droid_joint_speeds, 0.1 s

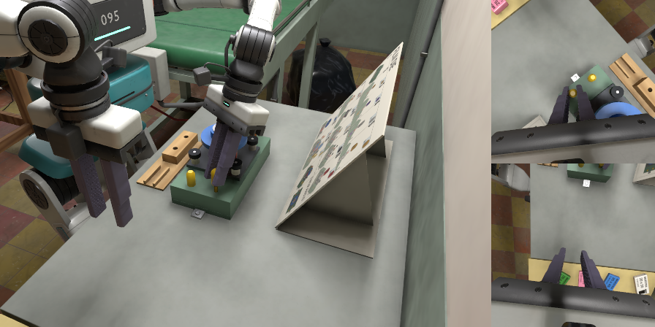R joints 133 51 -124 93 -65 91 114, 469 -321 188, 0 0 -100, 99 17 0, 35. L joints 98 8 -96 73 -66 74 -47, 474 -82 91, -11 -32 -94, -95 33 0, 17. Torso joints 328. Base. Camera 836 -555 577, -42 68 -61, 84 54 2

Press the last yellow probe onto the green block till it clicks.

[0.00, 0.00, 0.00, 0.00, 0.00, 0.00, 0.00, 0.73, -0.03, 0.00, -0.02, 0.01, -0.02, -0.03, 0.00, 1.00, 0.000, 0.000, 0.000, 0.00]
